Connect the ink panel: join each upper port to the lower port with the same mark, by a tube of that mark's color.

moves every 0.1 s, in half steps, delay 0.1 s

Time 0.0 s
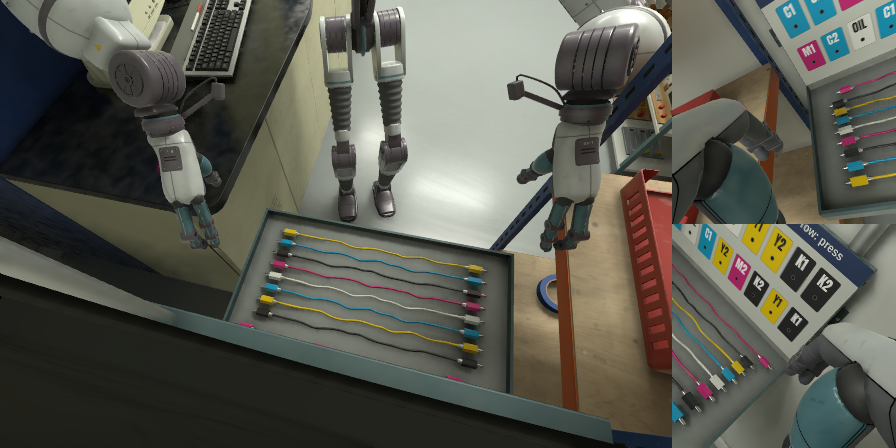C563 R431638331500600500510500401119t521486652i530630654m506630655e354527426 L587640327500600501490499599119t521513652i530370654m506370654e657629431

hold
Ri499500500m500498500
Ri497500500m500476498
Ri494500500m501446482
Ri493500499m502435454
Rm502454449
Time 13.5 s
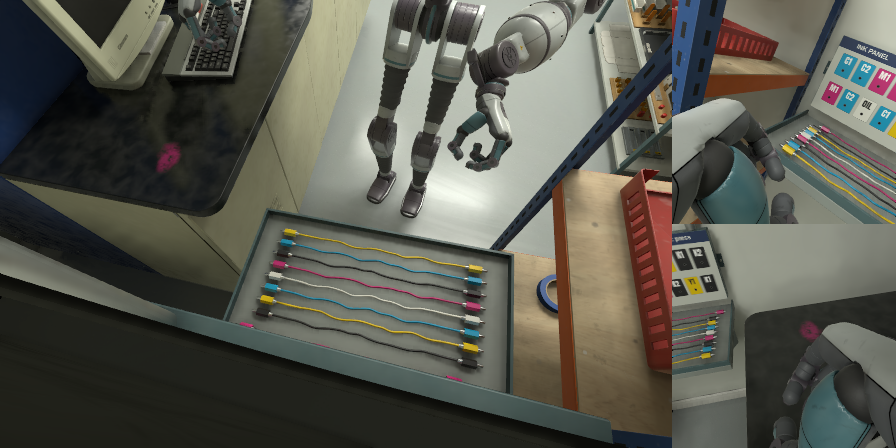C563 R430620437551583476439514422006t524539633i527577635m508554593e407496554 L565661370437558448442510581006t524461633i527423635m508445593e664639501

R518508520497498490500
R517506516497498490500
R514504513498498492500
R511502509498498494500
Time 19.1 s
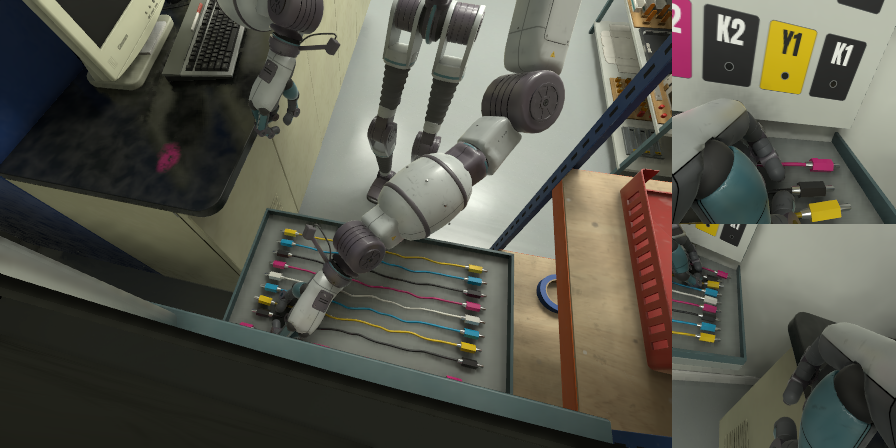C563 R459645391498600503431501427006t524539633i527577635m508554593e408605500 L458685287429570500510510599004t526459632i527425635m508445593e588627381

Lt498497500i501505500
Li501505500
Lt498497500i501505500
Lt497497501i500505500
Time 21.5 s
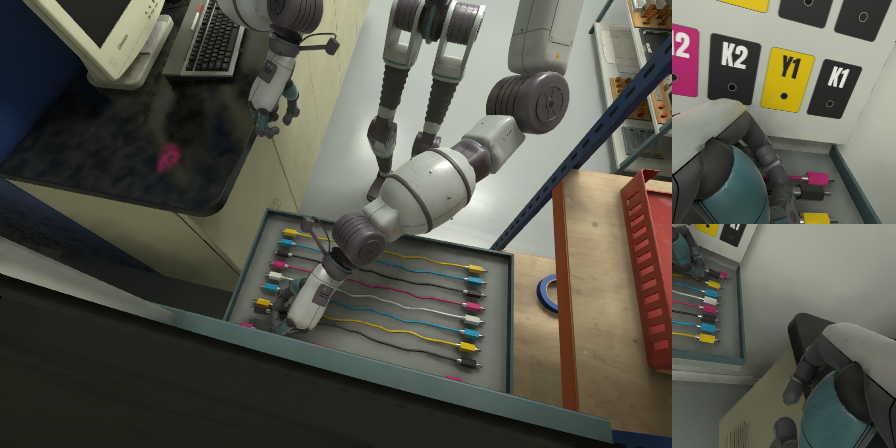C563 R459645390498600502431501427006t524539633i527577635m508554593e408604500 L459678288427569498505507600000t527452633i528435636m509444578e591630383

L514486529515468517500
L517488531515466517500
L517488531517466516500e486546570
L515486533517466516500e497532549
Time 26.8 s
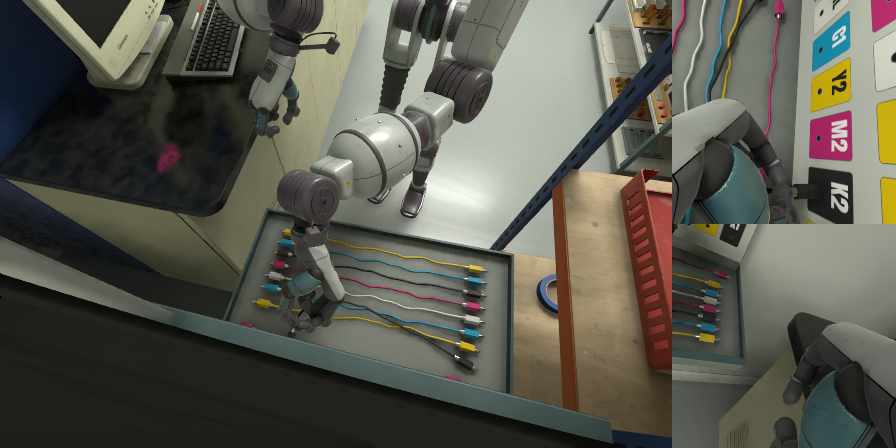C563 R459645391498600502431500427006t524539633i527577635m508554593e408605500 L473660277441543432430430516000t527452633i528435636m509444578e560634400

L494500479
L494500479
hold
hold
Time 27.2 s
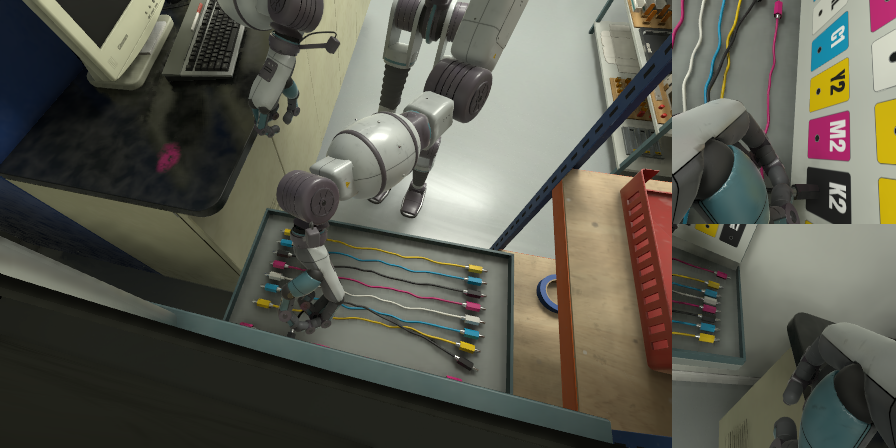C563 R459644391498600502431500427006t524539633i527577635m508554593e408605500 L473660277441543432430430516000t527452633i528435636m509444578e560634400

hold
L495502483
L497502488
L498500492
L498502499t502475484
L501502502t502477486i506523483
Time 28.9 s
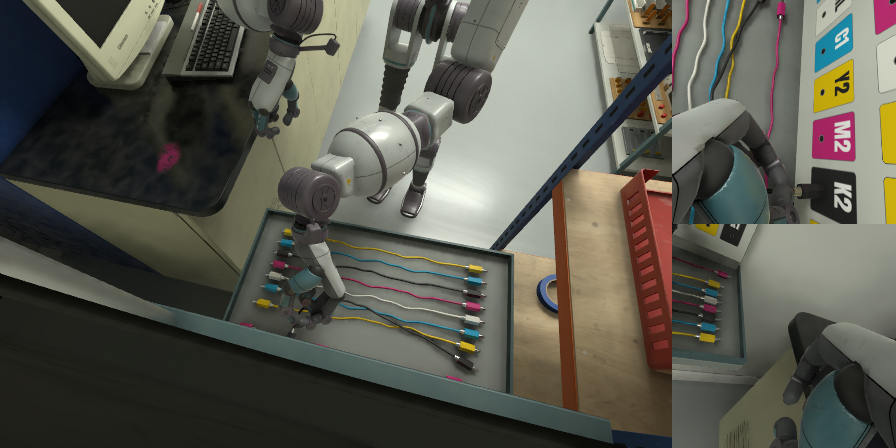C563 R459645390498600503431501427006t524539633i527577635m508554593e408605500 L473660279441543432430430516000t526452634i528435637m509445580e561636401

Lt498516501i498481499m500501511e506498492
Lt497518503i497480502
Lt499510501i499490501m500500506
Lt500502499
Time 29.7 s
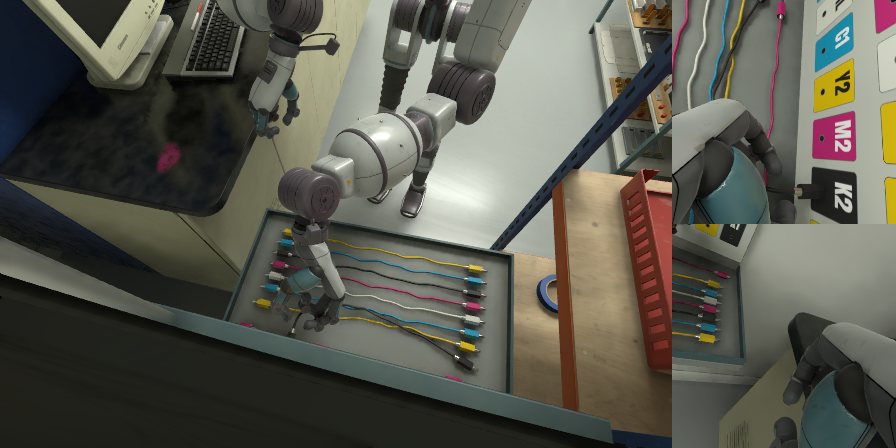C563 R459645390498600503431501427006t524539633i527577635m508554593e408605500 L473660278441544432430430516017t524468633i525416635m509445593e562635400

L504494507
L508488514
L515482523499500498500
L525472537499502498500
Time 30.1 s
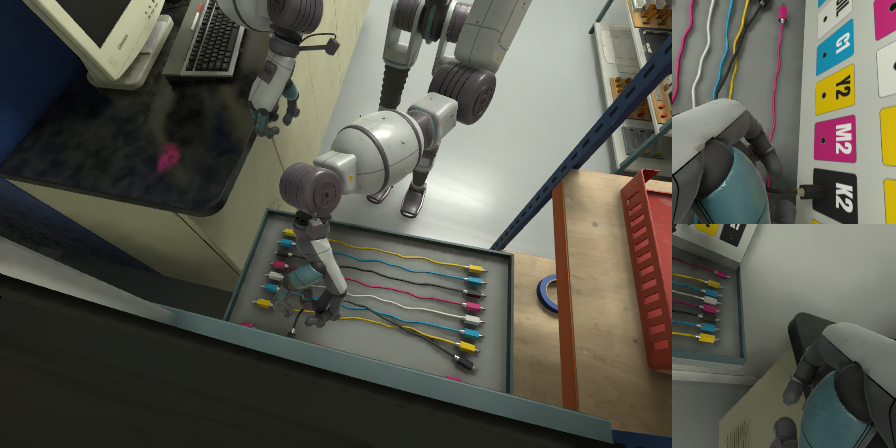C563 R459645390498600503431501427006t524539633i527577635m508554593e408605500 L474658281441544432430430516017t524468633i525416635m509445593e563636401

L532460549499502498500e535528521
L542448561499504496500e542530524
L546440570498506494500e545530527
L548436576498506494500e545530527
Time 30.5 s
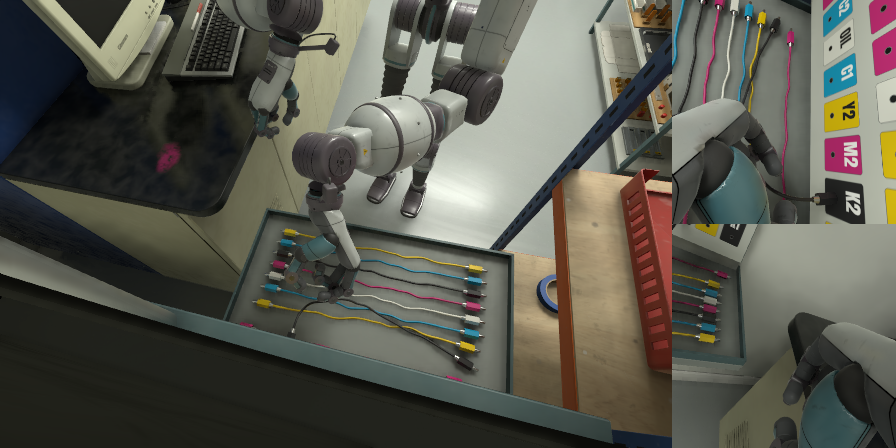C563 R459645390498600503431501427006t524539633i527577635m508554593e408605500 L482649292441545433429432518017t524468633i525416635m509445593e570642405

L548436578500506494500e542526526
L548438578500506494500e539522522
R499500498 L550436575498506494500e539518520
R508504490499500498500 L556446574500510492500e546518516
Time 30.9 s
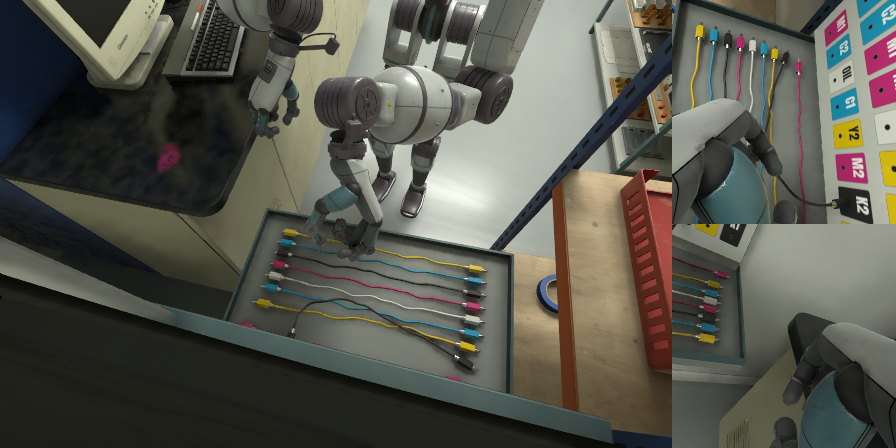C563 R459645390498600502431501427006t524539633i527577635m508554593e408605500 L492636308440547435427435521017t524468633i525416635m509445593e579647411

R518508476497498497500 L563454570499514488500e555516510
R535512453494496493500 L573470561497518482500e573512503
R548518433493496491500 L579486555498522478500e592510502
R557522420490496488500 L577510547497526476500e605508504
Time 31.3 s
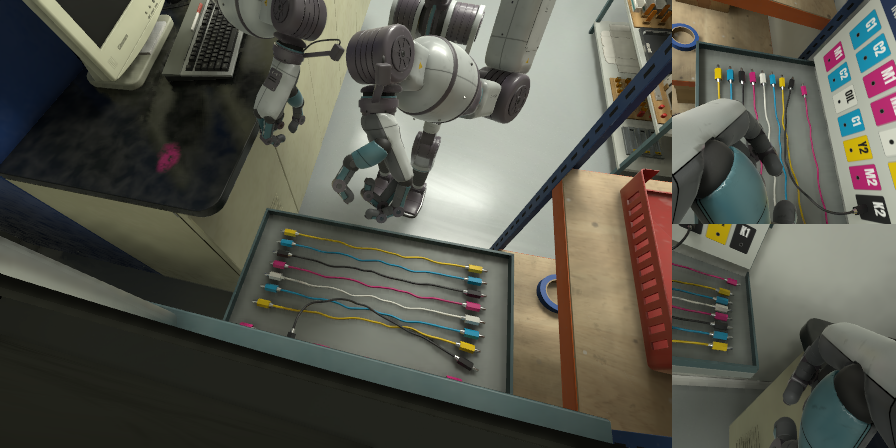C563 R464647384502600500433501426006t524539633i527577635m508554593e410607496 L505628323438552441423443530017t524468633i525416635m509445593e591651414

R562524416489494489500 L572532542497530474500e613506510
R562524416488494487500 L565550540497530474500e616502516
R561522415488494487500 L560556537497530474500e615496518
R561524413488494487500 L558564538497530474500e615490520
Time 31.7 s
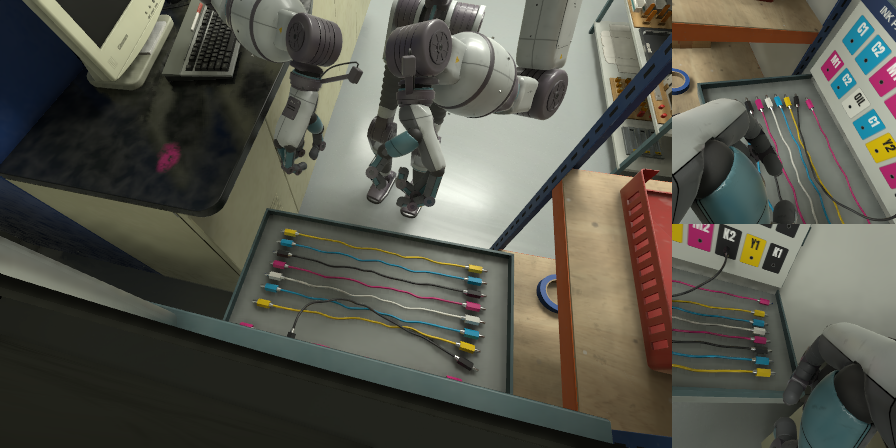C563 R477651366511599494436502423006t524539633i527577635m508554593e418614484 L520635332438562452422459547017t524468633i525416635m509445593e613652416

R563526414488494487500 L558566538496530472500e615484518
R563524414488494487500 L558564538497528474500e611478517
R561522413486494487500 L556562536495528474500e608472516
R559524413486494487500 L556564538497530474500e606466514
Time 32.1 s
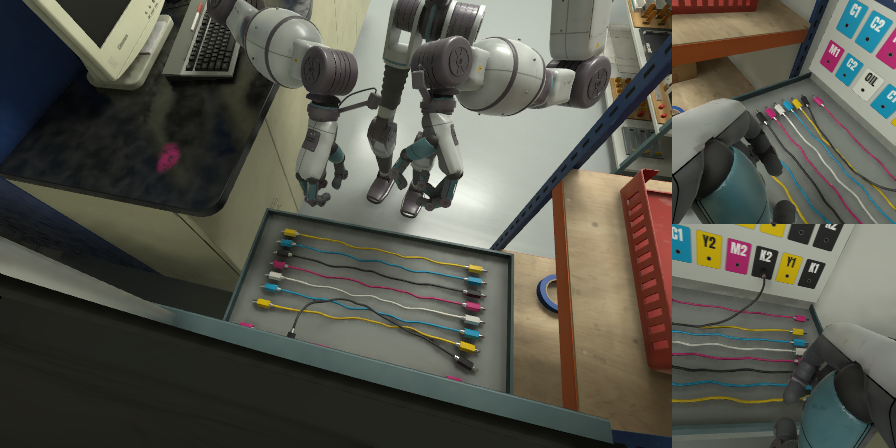C563 R491656348521597488439503420006t524539633i527577635m508554593e428620472 L532649341442573463427475564017t524468633i525416635m509445593e636649420

R561524415488494487500 L556564538497530474500e601460514
R561522415488494487500 L554562537497530474500e596456511
R561524413488496487500 L554564537497530474500e589454508
R561526413488496487500 L554562537497528476500e581454509
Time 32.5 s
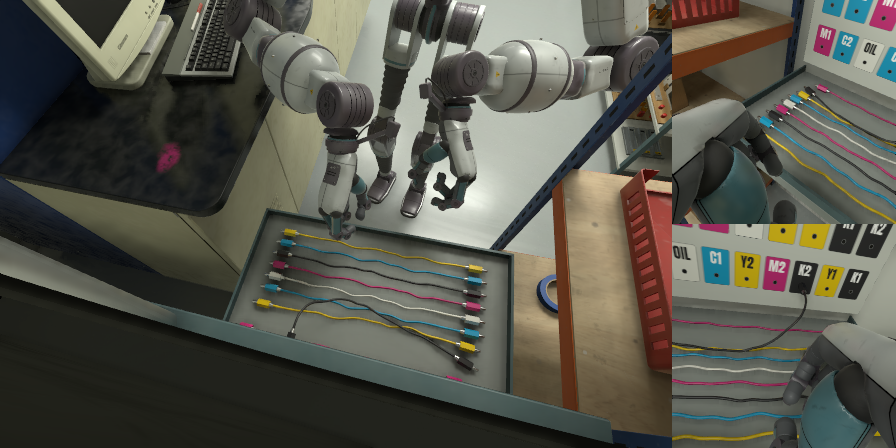C563 R504661330531593482443503418006t524539633i527577635m508554593e439623461 L544662349450582472440490579017t524468633i525416635m509445593e657641423

R561524413486494487500 L549556534496524478500e568456506
R559522413486494487500 L536540525498518484500
R560526415486496487500 L523528516499512490500
R561526415488496487500e569502450 L510514508500506494500
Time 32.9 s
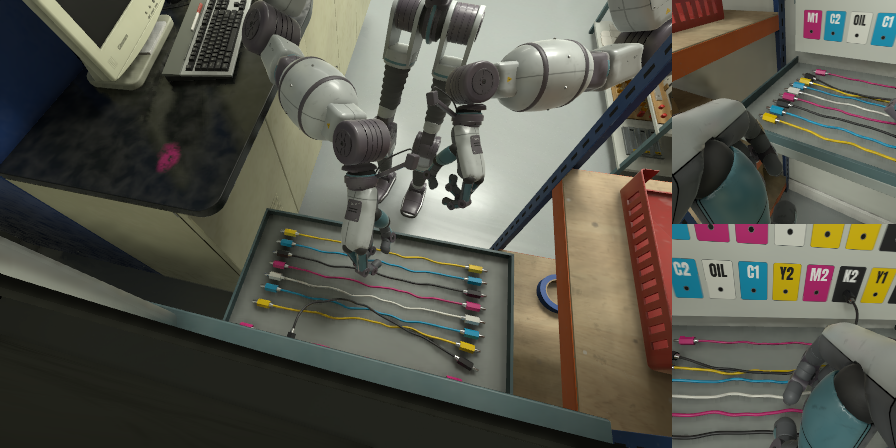C563 R517666311540589477447502415006t524539633i527577635m508554593e452626450 L553673356459588478452500588017t524468633i525416635m509445593e672632424

R561526415488494487500e569496448
R561524413486494487500e572490447
R560528415488496487500e578490445
R559524413488496487500e577480441
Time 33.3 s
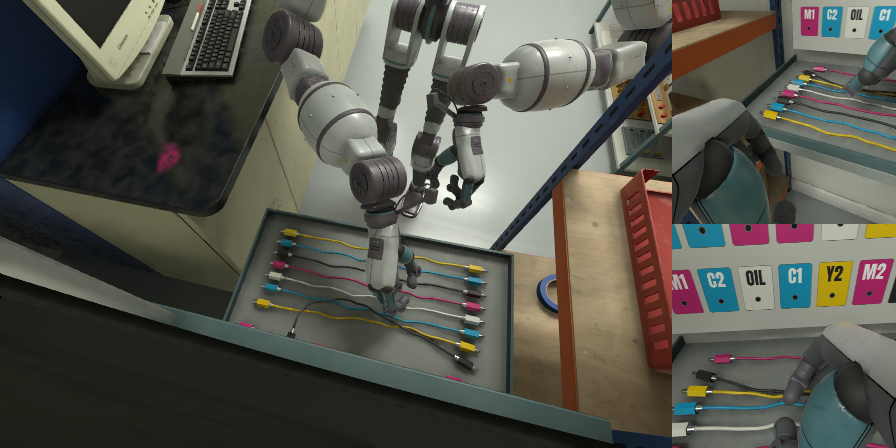C563 R531671293549582472451500413006t524539633i527577635m508554593e466625438 L554674356460589478454501589017t524468633i525416635m509445593e673631424

R556526418488496487500e567460434
R544526428486496487500e550446434
R526522437486494487500e541440439
R509522458490496488500e530456457
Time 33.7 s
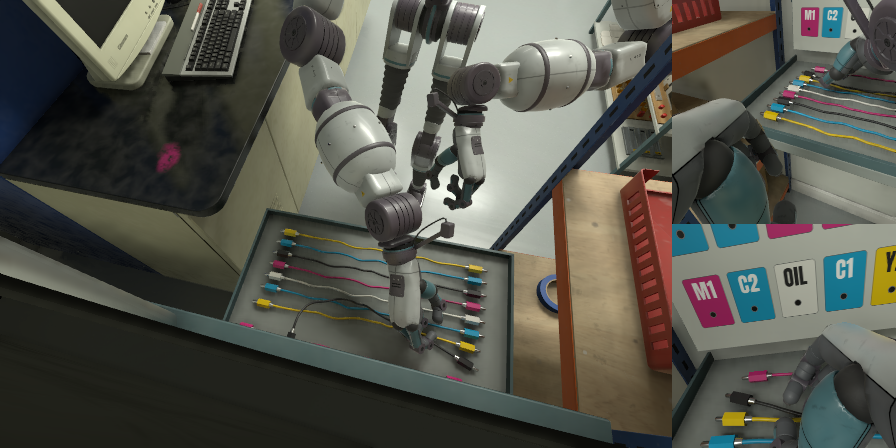C563 R542675276558575468454498411006t524539633i527577635m508554593e480616425 L554674356460589478453501588017t524468633i525416635m509445593e673631424

R497514476493498491500e516474475
R493504489e506490490
Re502496499
hold
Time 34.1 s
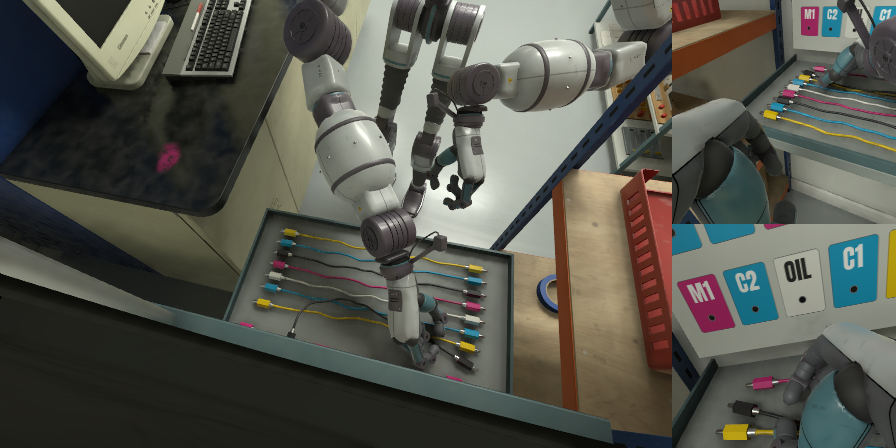C563 R543678272562571466456497410006t524539633i527577635m508554593e484610418 L554674356460589479453501589017t524468633i525416635m509445593e673631424

hold
hold
hold
R503500503 B501500500
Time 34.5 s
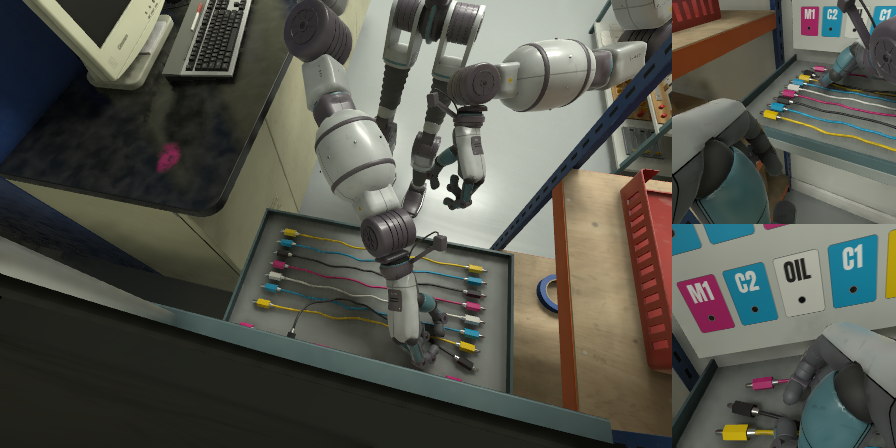C563 R543678272562571466456497411006t524539633i527577635m508554593e485610418 L554674356460589479454500589017t524468633i525416635m509445593e673631424

R505500509 B504500500
R508500514 B508500500
R506502515 B510500500
R509504516 B511500500
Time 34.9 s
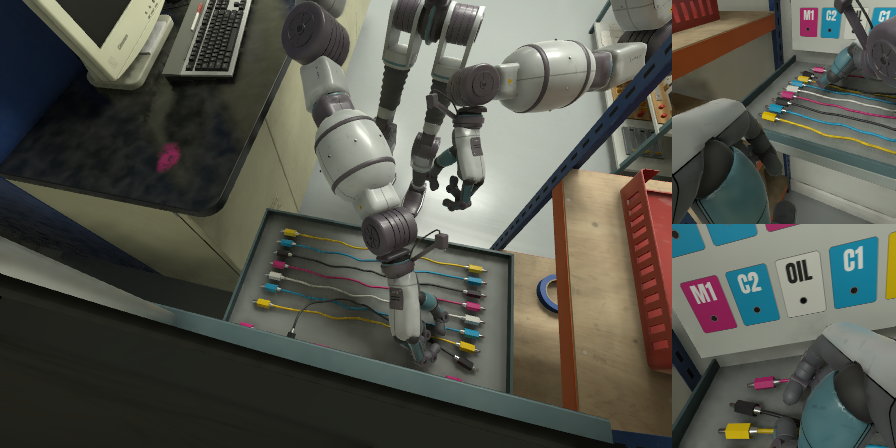C563 R543677272562571466456496411006t524539633i527577635m508554593e483612419 L553674355460589478454501589017t524468633i525416635m509445593e673631423

R509504516 B510500500
R508498512 B508500500
hold
hold
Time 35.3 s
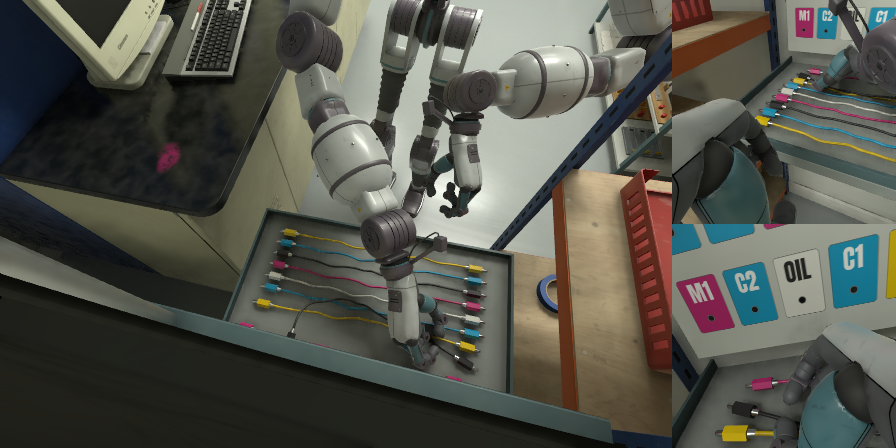C563 R542678271562571466455497411006t524539633i527577635m508554593e479615418 L551674351460589479454500589017t524468633i525416635m509445593e671631419

hold
hold
R500500500
hold
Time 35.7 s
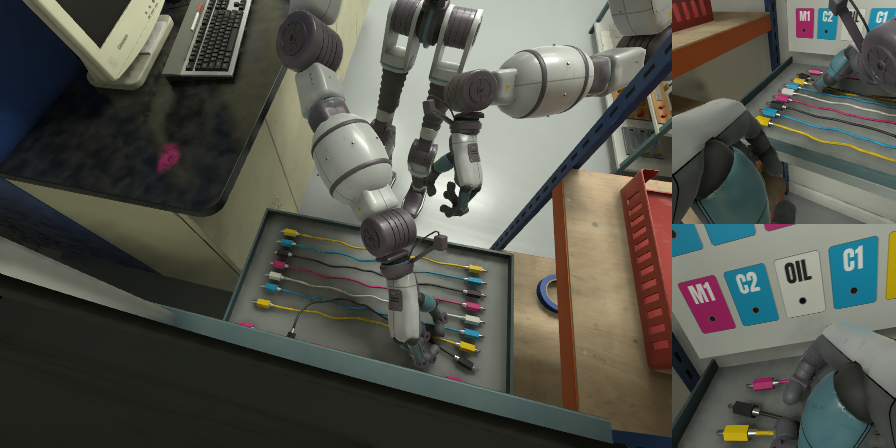C563 R543678272562571466456496411006t524539633i527577635m508554593e479615418 L551674351460589478454501589017t524468633i525416635m509445593e671631419

hold
hold
hold
R511500495500508500500e518504497
R522504488500514500500e536506494
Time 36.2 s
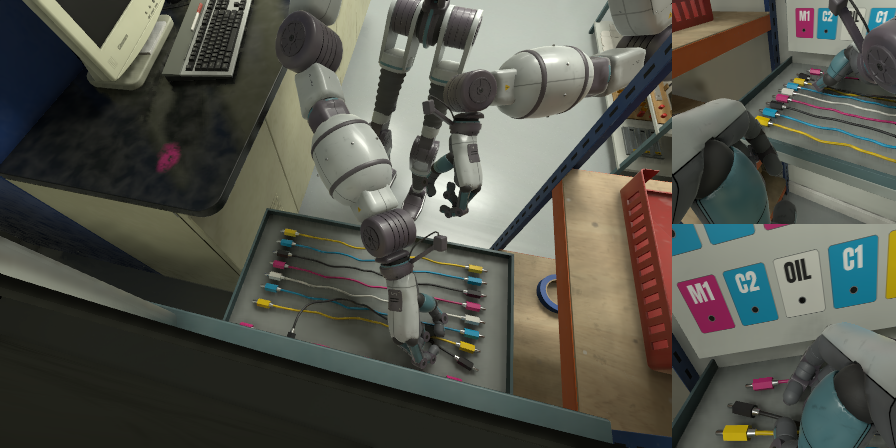C563 R543678272562571466456497411006t524539633i527577635m508554593e479615418 L551674351460589479454501589017t524468633i525416635m509445593e670631419

R529510486500518500500e547506491
R525518487501516502500e545504492
R516518491499510502500e531500491
R505516496e515496494
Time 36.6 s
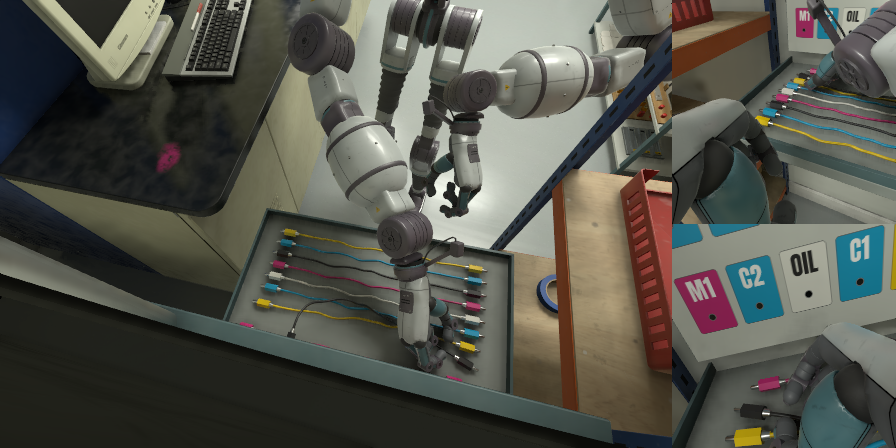C563 R547680269559571460446497416006t524539633i527577635m508554593e487616416 L551674351460589479453500589017t524468633i525416635m509445593e670631419

hold
hold
hold
Rt499500501
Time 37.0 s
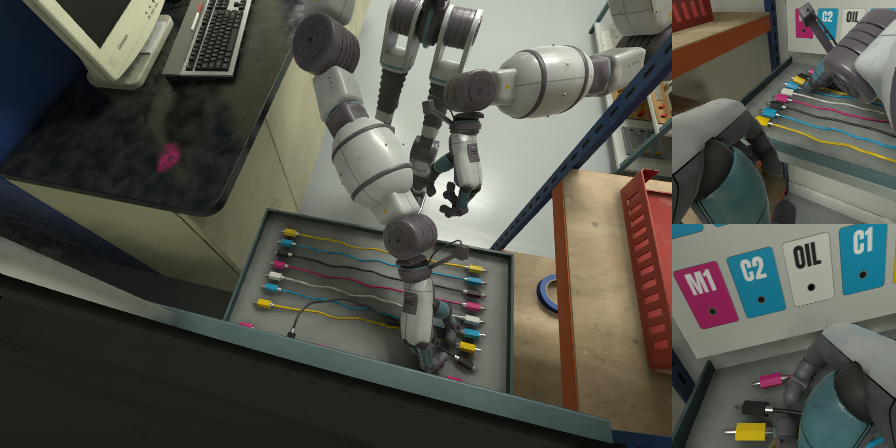C563 R548682269557571459445496417006t525539633i527577635m508554593e489615416 L551674351460589478454501589017t524468633i525416635m509445593e670631419

R499504498i500499500
Rt499504500i500496500
R499506498t499504500i500495500e499494496
Rt499504500i501495500e499494496
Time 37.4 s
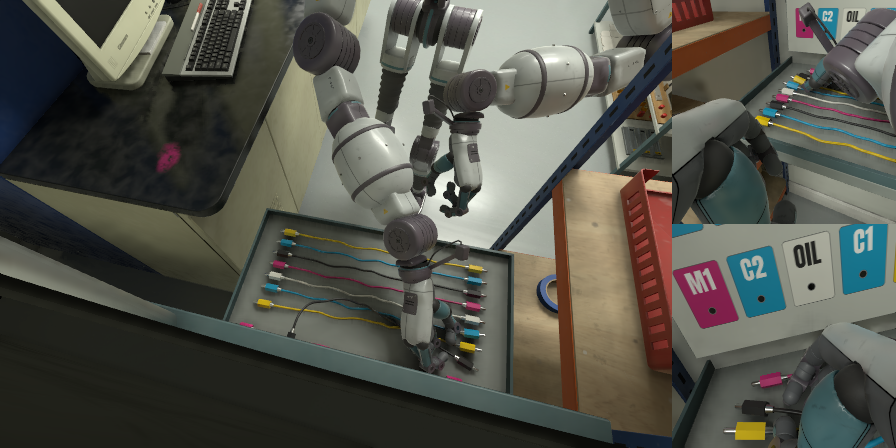C563 R548682269557571459445496417004t525540633i527576635m508554593e489615416 L551674351460589478454501589017t524468633i525416635m509445593e670631419

R498506499500500500500i500495500
Rt498502500i500495500
Rt498503500i500495500
Rt498503501i501495500
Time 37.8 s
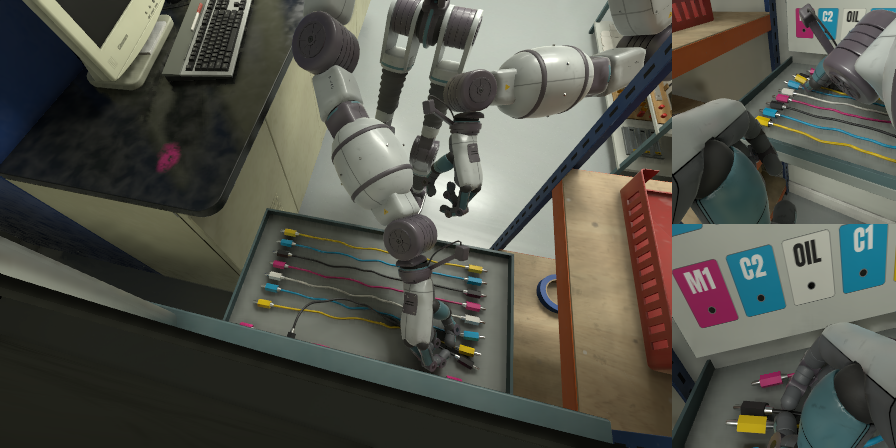C563 R548682268558571459445496417000t526544633i527570635m508554593e488614415 L551674351460589478453501589017t524468633i525416635m509445593e671631419

Rt498503501i501495500
Rt498503500i501495499
Rt498499500i500499499
Rt499509496i501491495m500500498
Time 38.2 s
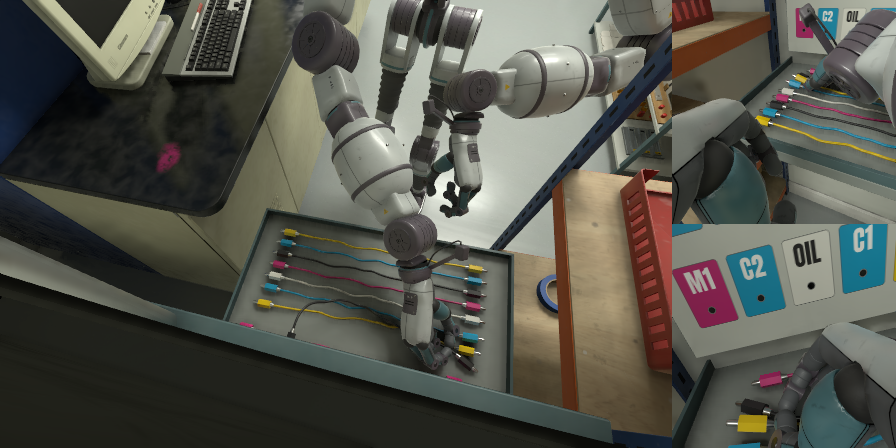C563 R548682269557571459445496417000t526546633i528565636m508554593e488614415 L551674351460589478454501589017t524468633i525416635m509445593e670631419

Rt501518490i504483488m500499496
Rt503526484i506476482
Ri506476481m500500496
Rt503526484m500500496
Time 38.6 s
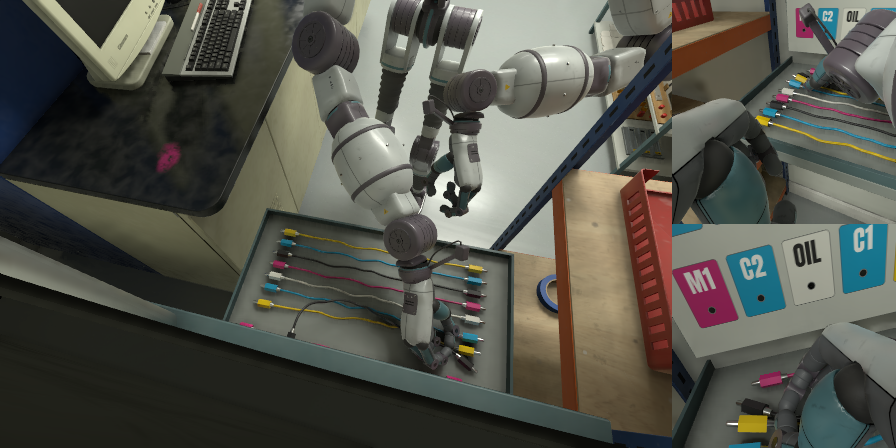C563 R548682268557571459445496417000t526547633i528564636m509554590e488614415 L551674351460589479454501589017t524468633i525416635m509445593e671631419

Rm500500496
Rm500500496
R500496500m500500496
R500484500m500500496e482490497
